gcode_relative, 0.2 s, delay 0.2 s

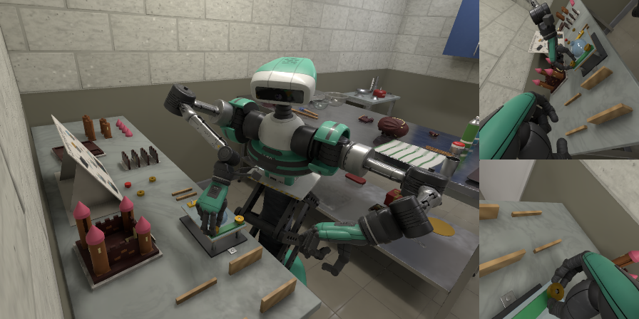R 491 49 92, -1 0 -100, 98 21 -1, 22, tips 16 29 124, 24 65 125, 6 67 125, -10 43 56, -22 42 51. L 519 366 188, 39 -13 -91, -4 99 -16, 16, tips 17 -26 107, 17 -69 108, 6 -44 74, -10 -40 66, -21 -39 60. Base. Camera 987 482 658, -72 -53 -45, -61 79 7

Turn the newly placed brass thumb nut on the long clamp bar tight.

T1 G91 G1 X0.6 Y0.4 Z0.9 A0.1 B-0.1 C-24.1 S7.1
T2 G91 G1 X0.0 Y0.0 Z0.0 A0.0 B0.0 C0.0 S15.5
